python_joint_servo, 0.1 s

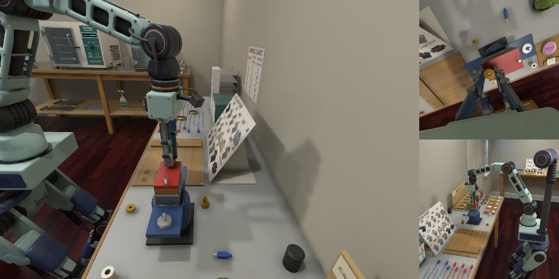R joints 11 28 -6 81 3 70 -8, 553 -143 221, 0 -1 -100, -16 -99 1, 27. Torso joints 336. Base. Camera 631 -600 514, 6 88 -47, 100 -5 3
arm.servo_j([0.189, 0.493, -0.108, 1.419, 0.048, 1.229, -0.135])
arm.gripper.move(0.027)
torso.move(0.336)
base.move(0.000, 0.000, 0.000)

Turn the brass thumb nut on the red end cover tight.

arm.servo_j([0.119, 0.490, -0.205, 1.428, 0.093, 1.224, 0.322])
arm.gripper.move(0.019)
